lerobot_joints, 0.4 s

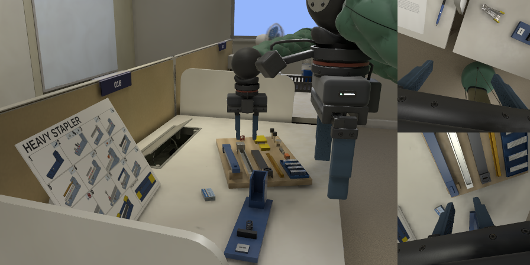R joints 115 50 -110 111 -74 84 -38, 716 -233 156, -2 1 -100, -100 -9 2, 36. L joints 110 69 -81 120 -70 109 -125, 588 372 310, 0 0 -100, 0 -100 0, 110. Torso joints 461. Camera 678 847 500, 16 -94 -30, -99 -16 0
{"right_j1.pos": 115.4, "right_j2.pos": 50.1, "right_j3.pos": -110.0, "right_j4.pos": 111.2, "right_j5.pos": -74.3, "right_j6.pos": 84.4, "right_j7.pos": -37.7, "right_grip.pos": 32, "left_j1.pos": 110.0, "left_j2.pos": 68.8, "left_j3.pos": -81.5, "left_j4.pos": 119.9, "left_j5.pos": -69.6, "left_j6.pos": 109.3, "left_j7.pos": -124.9, "left_grip.pos": 100, "t1.pos": 461.5}

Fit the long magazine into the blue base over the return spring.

{"right_j1.pos": 115.0, "right_j2.pos": 57.6, "right_j3.pos": -111.4, "right_j4.pos": 109.2, "right_j5.pos": -76.7, "right_j6.pos": 86.1, "right_j7.pos": -50.7, "right_grip.pos": 32, "left_j1.pos": 109.9, "left_j2.pos": 68.9, "left_j3.pos": -81.5, "left_j4.pos": 120.0, "left_j5.pos": -69.7, "left_j6.pos": 109.2, "left_j7.pos": -124.9, "left_grip.pos": 100, "t1.pos": 462.9}
